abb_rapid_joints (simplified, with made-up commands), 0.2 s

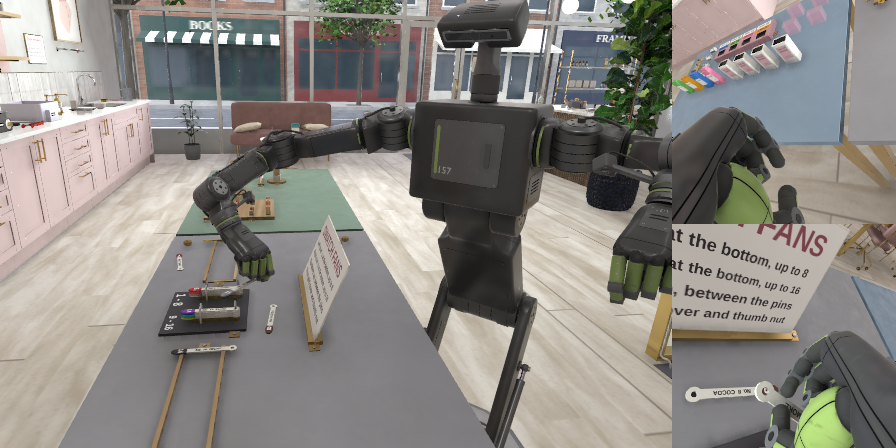R joints 66 59 -77 75 118 -76 -89, 464 -325 97, 0 0 -100, -9 100 0, 1, tips 18 34 107, 19 57 107, 7 43 67, -10 41 60, -22 41 54. L joints 78 89 -69 119 81 -63 22, 429 370 267, 1 0 -100, -98 19 -1, 8, tips 17 -30 107, 18 -64 108, 7 -43 74, -10 -40 66, -22 -39 60. Torso joints 461. Base. Camera 1119 382 561, -76 -56 -32, -60 80 2
T_ROB_R: MoveAbsJ [65.8,59.5,-76.8,74.8,118.1,-75.7,-89.1], v10, fine, tool0;
T_ROB_R: g_MoveTo 1.2;
T_ROB_R: Set_thumb [18.0,33.9,107.1];
T_ROB_R: Set_index [18.6,56.7,107.3];
T_ROB_R: Set_middle [6.6,43.4,67.2];
T_ROB_R: Set_ring [-9.5,41.0,59.5];
T_ROB_R: Set_little [-21.6,40.6,54.4];
T_ROB_L: MoveAbsJ [78.2,88.8,-69.5,119.4,80.5,-62.6,21.9], v10, fine, tool0;
T_ROB_L: g_MoveTo 8.5;
T_ROB_L: Set_thumb [17.2,-30.0,106.5];
T_ROB_L: Set_index [17.6,-63.7,108.0];
T_ROB_L: Set_middle [6.7,-43.2,73.5];
T_ROB_L: Set_ring [-10.1,-40.3,66.2];
T_ROB_L: Set_little [-21.6,-39.1,59.8];
Set_torso [461.3];
Set_base [0.0,0.0,0.0];

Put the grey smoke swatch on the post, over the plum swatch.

T_ROB_R: MoveAbsJ [65.3,60.3,-76.1,74.1,118.1,-72.4,-84.7], v80, fine, tool0;
T_ROB_R: g_MoveTo 0.0;
T_ROB_R: Set_thumb [18.0,36.9,105.1];
T_ROB_R: Set_index [18.5,54.4,106.1];
T_ROB_R: Set_middle [6.6,43.5,68.0];
T_ROB_R: Set_ring [-9.6,41.1,59.3];
T_ROB_R: Set_little [-21.4,40.6,54.4];
T_ROB_L: g_MoveTo 8.4;
T_ROB_L: Set_thumb [17.2,-30.1,106.7];
T_ROB_L: Set_index [17.5,-63.6,107.9];
T_ROB_L: Set_middle [6.6,-43.6,73.2];
T_ROB_L: Set_ring [-10.1,-40.4,66.2];
T_ROB_L: Set_little [-21.0,-39.6,59.3];
Set_base [0.0,-0.1,0.0];
